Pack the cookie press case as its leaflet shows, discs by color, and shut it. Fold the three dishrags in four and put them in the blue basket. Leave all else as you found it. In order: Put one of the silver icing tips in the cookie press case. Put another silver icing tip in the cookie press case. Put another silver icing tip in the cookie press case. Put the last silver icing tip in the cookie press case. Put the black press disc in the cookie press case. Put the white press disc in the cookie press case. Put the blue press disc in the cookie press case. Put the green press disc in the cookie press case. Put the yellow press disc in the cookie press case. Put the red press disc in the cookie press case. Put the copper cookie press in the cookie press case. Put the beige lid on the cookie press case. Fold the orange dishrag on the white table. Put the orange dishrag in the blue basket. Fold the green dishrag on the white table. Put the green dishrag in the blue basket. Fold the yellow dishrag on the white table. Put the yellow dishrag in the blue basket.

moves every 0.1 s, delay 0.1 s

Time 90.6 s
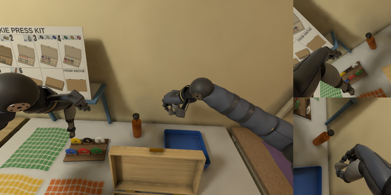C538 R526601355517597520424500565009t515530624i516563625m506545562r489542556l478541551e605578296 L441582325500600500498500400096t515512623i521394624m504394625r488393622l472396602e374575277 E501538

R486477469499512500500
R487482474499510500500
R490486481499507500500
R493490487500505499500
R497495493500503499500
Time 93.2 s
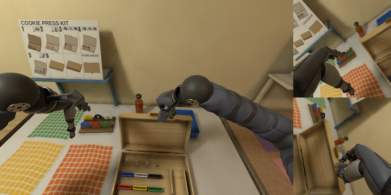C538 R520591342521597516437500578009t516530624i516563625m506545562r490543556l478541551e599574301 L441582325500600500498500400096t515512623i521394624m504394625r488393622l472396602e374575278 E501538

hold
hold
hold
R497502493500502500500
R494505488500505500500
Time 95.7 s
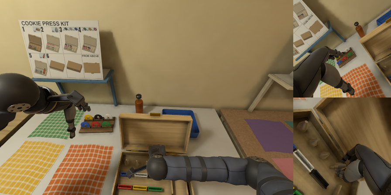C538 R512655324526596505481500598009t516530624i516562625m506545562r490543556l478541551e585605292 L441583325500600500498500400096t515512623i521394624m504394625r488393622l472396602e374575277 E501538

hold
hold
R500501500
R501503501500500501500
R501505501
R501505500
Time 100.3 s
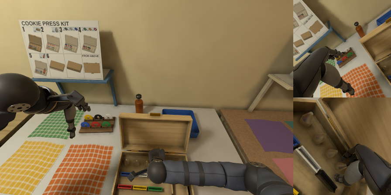C538 R512665325525597505481500598026t515518624i515575625m506543574r490540566l478539559e585609289 L441583325500600500498500400096t515512623i521394624m504394625r488393622l472396602e374575277 E501538

R501497500
R501490500
R500481501
R500473500m500500499
R507468498
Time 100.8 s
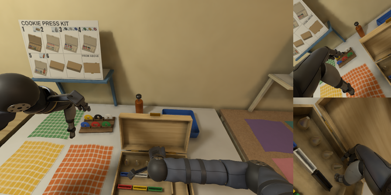C538 R512657325525597505481500598027t515518624i515576625m506544576r490540566l478539559e586607290 L441583325500600500498500400096t515512623i521394624m504394625r488393622l472396602e374575277 E501538

R516466497499501501500e517485503
R527472495499502502500e529483497
R537481492499502503500
R542487491499502504500
R543490490499502504500
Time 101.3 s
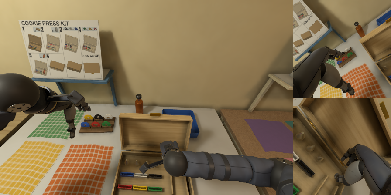C538 R528644321520598503484500599027t515518624i515576625m506544575r490540566l478539559e603598285 L441583325500600500498500400096t515512623i521394624m504394625r488393622l472396602e374575277 E501538

R543490491500502503500
R542490491500502503500e541474469
R543492491499503503500
R543492492499503504500
R544492492499503504500
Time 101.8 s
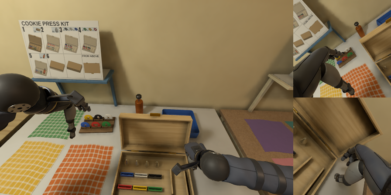C538 R551639317514599502489500599027t515518624i515576625m506544575r490540566l478539559e625585266 L441583325500600500498500400096t515512623i521394624m504394625r488393622l472396602e374575277 E501538

R544493492499504504500
R544494493500504504500
R544494494500504504500
R544494494500504504500
R544495494500504504500
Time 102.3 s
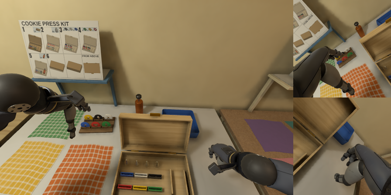C538 R576635313506600500496500600027t515518624i515576625m506544575r490540566l478539559e637564242 L441583325500600500498500400096t515512623i521394624m504394625r488393622l472396602e374575277 E501538

R540495494500504504500
R534496495500504504500
R526497497
R520498498499502501500
R512499498
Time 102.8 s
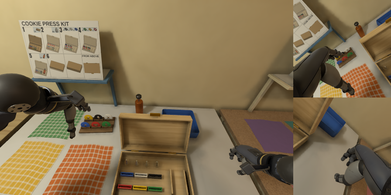C538 R592633311500600500502500600027t515518624i515576625m506544575r490540566l478539559e638551229 L441583325500600500498500400096t515512623i521394624m504394625r488393622l472396602e374575277 E501538

hold
R500500500
hold
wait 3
Li499500500m500510500r500504501
Li497500500m500534493r500524499l501512505
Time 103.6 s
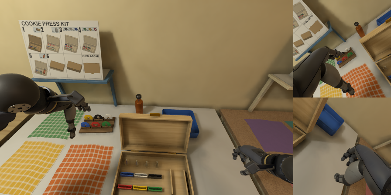C538 R594633310500600499502501600027t515518624i515576625m506544575r490540566l478539559e638550229 L441583325500600500498500400096t515512623i521394624m504394625r488393622l472396602e374575277 E501538

Li495500500m501555471r501558481l504543504
Li495500500m502548457r502559455l507562480
Lm502526462r503537450l505549456
Lr501510465l503521458
Lm500502493r501501486
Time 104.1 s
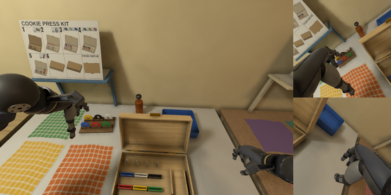C538 R594633310500600499502501600027t515518624i515576625m506544575r490540566l478539559e638550229 L441583325500600500498500400072t515512623i515395624m506456580r490460571l478462568e374575277 E501538

Lm500500495r500500495l501500495
Lm500500496l501500498
Ll501500498
hold
Ll500500498
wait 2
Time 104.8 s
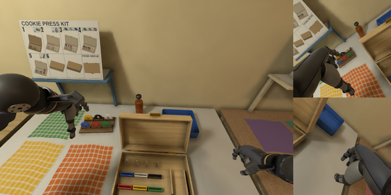C538 R594633310500600499502501600027t515518624i515576625m506544575r490540566l478539559e638550229 L441583325500600500498500400072t515512623i515395624m506456574r490460566l479461560e374575277 E501538

hold
L498503504t500498501i500506502
L496508510500500501500t500489502i500516502e497497496
L494512515t500488501i500516501e496495494
L493515520500499501500t500487501i500511500e496499495
L491519525t500492500i500510499
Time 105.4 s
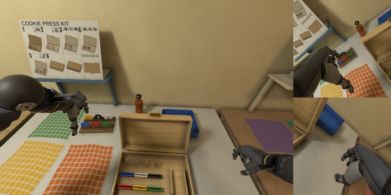C538 R594633310500600499502501600027t515518624i515576625m506544575r490540566l478539559e638550228 L439587330499600500498500400054t515503625i515411626m506456574r490460566l479462560e373574275 E501538

L490522529501500502500i500512500
L489523530501500502500t500497498i500512500
L489523530500499502500t500491499i500512500
L489522530501499502500t500489500i500510500
R500500500500500501500 L489523530501499502500t500488500i500505500e508515504
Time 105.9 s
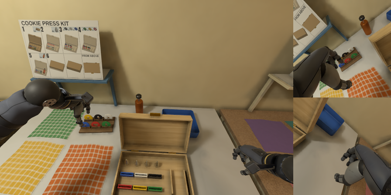C538 R594633310501600499502501600027t515518624i515576625m506544575r490540566l478539559e638550228 L433599346495600499499499400034t515491624i515428625m506456574r490460566l479462560e375579276 E501538

L489523530t500489500i500503500e509514505
L490523530501500502500t500490500i500502500
L489523530501499503500t500498500i500505499l500499499
L490523530t501484496i503519494m500500498r500499498l500499498
L490522531501499502500t500498500i500501500m500500499r500499500l500499500
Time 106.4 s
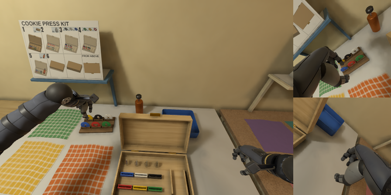C538 R594633311500600499502501600027t515518624i515576625m506544575r490540566l478539559e638550228 L427611361492600499500499400018t515478624i515433625m506456574r490460566l479461560e379584279 E501538

L490522531501499503500t501484496i502512496m500500499r500500499l500500499
L490522531t499504502i498489503m500500501r500500501l500500501
L491521532500499502500
L491520533
L491519533501499502500
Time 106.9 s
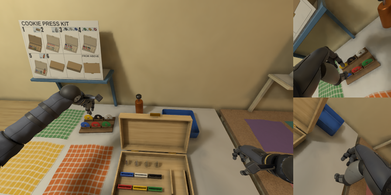C538 R594633311500600499502501600027t515518624i515576625m506544575r490540566l478539559e638550228 L421624380488599499502499400012t515472624i516434625m506456574r490460566l478461560e389589288 E501538

L491519533501499503500t500501500
L492519533501499503500
L493522531501499502500
L494525527501499502500
L496526517
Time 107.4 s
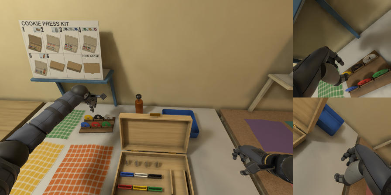C538 R594633310500600499502501600027t515518624i515576625m506544575r490540566l478539559e638550228 L416635396484599498504499400014t515474624i515433625m506456574r490460566l478461560e399590297 E501538

L499525508
L500521503
L500515501
L500507500
hold
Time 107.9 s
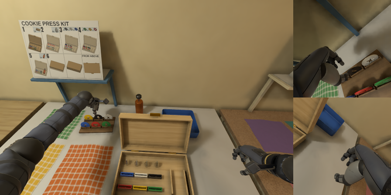C538 R594633311500600499502501600027t515518624i515576625m506544575r490540566l478539559e638550228 L415647401483599499504499400014t515474624i515433625m506456574r490460566l478461560e406593300 E501538

L500500500
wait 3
L500501500
L499503499
L499506499
L499507500
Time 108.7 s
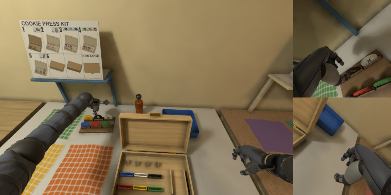C538 R593633310500600499502501600027t515518624i515576625m506544575r490540566l478539559e638550228 L415649401483599499504500400014t515474624i515433625m506456574r490460566l478461560e406593299 E501538

L499509500
L499510500501500501500
L500509500
L500507500
L500506500
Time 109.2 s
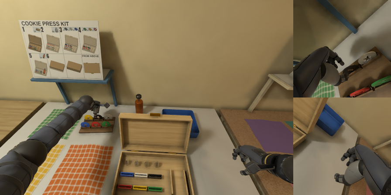C538 R594633310500600499502501600027t515518624i515576625m506544575r490540566l478539559e638550228 L414653401482598500504500400014t515474624i515433625m506456574r490460566l478461560e408595299 E501538

L500504500
L500502500
hold
hold
hold
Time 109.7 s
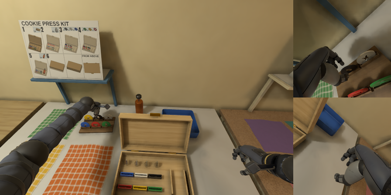C538 R594633311500600499502501600027t515518624i515576625m506544575r490540566l478539559e638550228 L414655401482598500504500400014t515474624i515433625m506456574r490460566l478461560e408595299 E501538

Lt500494500i500505500
hold
Li500506500
Lt500495500i500506500
Lt500496500i500506500
Lt500495500i501506500
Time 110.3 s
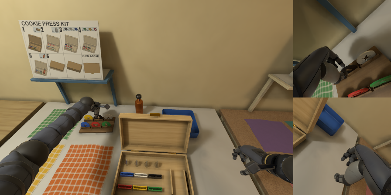C538 R594633310500600499502501600027t515518624i515576625m506544575r490540566l478539559e638550228 L414655401482598500504500400002t515466625i516441626m506456574r490460566l478461560e408595299 E501538

Lt500495500i501506500
Lt500495500i501506500
Lt500495500
Lt500498499
Lt501492497i502509497m500500499r500500499l501500499
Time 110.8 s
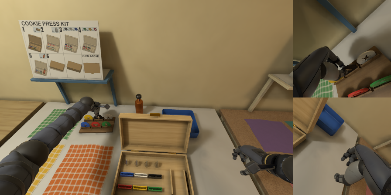C538 R594633311500600499502501600027t515518624i515576625m506544575r490540566l478539559e638550228 L414655401482598500504501400000t515461625i516446626m506456574r490460566l478461560e408595299 E501538

Lt501486495i502516494m500500497r500500497l501500497
Lt502482493i503518492
Lm500500497r500500497l501500497
Lt502482493i503518493m500500497r500500497l501500498
Lm500500497l500500498
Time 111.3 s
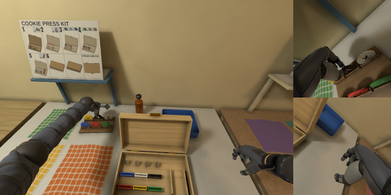C538 R594633311500600499502501600027t515518624i515576625m506544575r490540566l478539559e638550228 L414655401482598500504501400000t515460624i517448626m506456570r490460562l479460556e408595299 E501538

Lm500500497r500500497l500500498
hold
Lm500500497r500499497l500499498
hold
Lm500500497r500499498l500499498
hold
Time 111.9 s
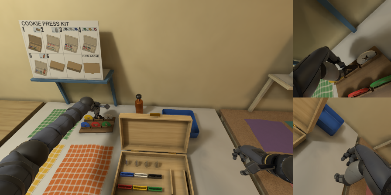C538 R594633311500600499502501600027t515518624i515576625m506544575r490540566l478539559e638550228 L414655401482598500504501400000t516461624i519449626m506456565r490459558l478459553e408595299 E501538

Lt501482493m500499498r500499498l500499498
hold
hold
L500498499t502482493r499499499e496496500
L500495499e494495500
L500491500500501499500e495496501
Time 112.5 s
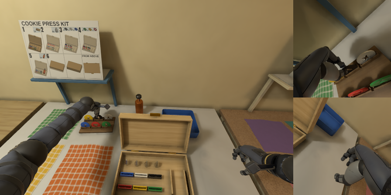C538 R594633310500600499502501600027t515518624i515576625m506544575r490540566l478539559e638550228 L414654401482598500504501400000t517461625i520449626m506455563r490458556l478458551e407594299 E501538

L500488500e496497500
L499485499
L500483498499500499500
L500483498
L500483497
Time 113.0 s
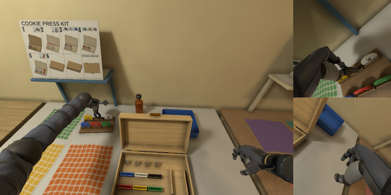C538 R594633311500600499502501600027t515518624i515576625m506544575r490540566l478539559e638550228 L414646401483599499503500400000t515460624i520449626m506455563r490457556l478458551e404592299 E501538

L499483496t504482493r500499500
L500484495
L500486495
L500488495
L500491497
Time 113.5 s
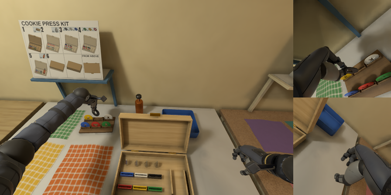C538 R594633311500600499502501600027t515518624i515576625m506544575r490540566l478539559e638550228 L414638398483599499503500400000t515460624i520449626m506455563r490457556l478458551e400590297 E501538

L500494498t505482493
L500497499
hold
hold
L502499494
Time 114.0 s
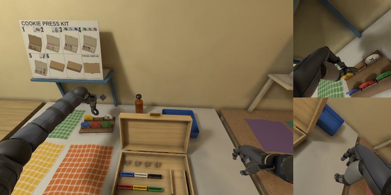C538 R594633310500600499502501600027t515518624i515576625m506544575r490540566l478539559e638550228 L414636397483599499503500400000t516461624i520449626m506455563r490457556l478458551e399590297 E501538

L504499487501499500500t506481493
L506499479501498500500
L508499473501498500500
L510499467501498500500
L512499462501498500500
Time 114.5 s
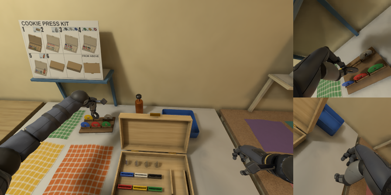C538 R594633310500600499502501600027t515518624i515576625m506544575r490540566l478539559e638550228 L418636385483599501506502400000t516461625i520449626m506455563r490457556l478458551e391593288 E501538

L513499460501497499500e481502478
L513499460501497499500
L513499460501497500500
L513499460500497500500
L514499460500497499500t507481492
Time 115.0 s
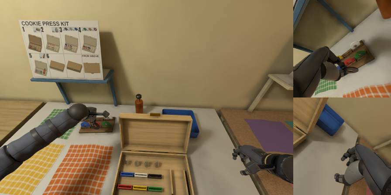C538 R594633311500600499502501600027t515518624i515576625m506544575r490540566l478539559e638550228 L426635363484599503512505401000t516461625i520449626m506455563r490457556l478458551e383594276 E501538

L515499461501497499500
L517500461501497500500
L519500462501497500500
L520501464501497500500e500505494
L522502465501497500500
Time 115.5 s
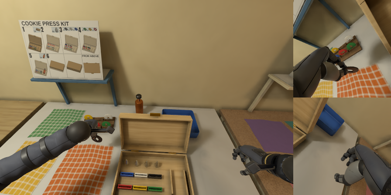C538 R594633311500600499502501600027t515518624i515576625m506544575r490540566l478539559e638550228 L435635342484599505517508402000t517461625i520449626m506455563r490457556l478458551e380597270 E501538

L524502466501497499500
L526502467501497499500
L528503468501497500500
L530503470501497500500
L532503473501497500500
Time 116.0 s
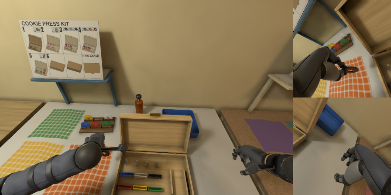C538 R594633311500600499502501600027t515518624i515576625m506544575r490540566l478539559e638550228 L450636324485599508523511403000t517461625i520449626m506455563r490457556l478458551e388607270 E501538

L532503477501497500500e530521512
L525502485
L519500492500500500500e522515502
L521499496501502499500e537538474
L514501495500500500500e553555444
